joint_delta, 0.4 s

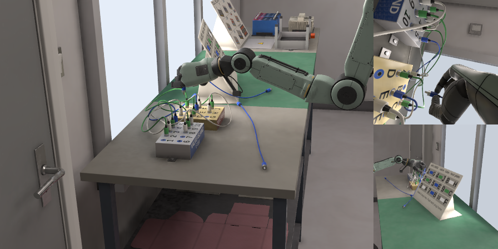R joints 8 8 101 -4 -38 -66, 731 -134 136, 58 -68 -45, 79 61 8, 0, tips 22 43 129, 24 68 131, 8 54 76, -14 52 67. Torso joints 733. Base. Camera 274 1637 673, 23 -91 -35, -97 -23 -4

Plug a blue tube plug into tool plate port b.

R505487437516591479501t503515492i503486492m500500500r500500500 B500500500
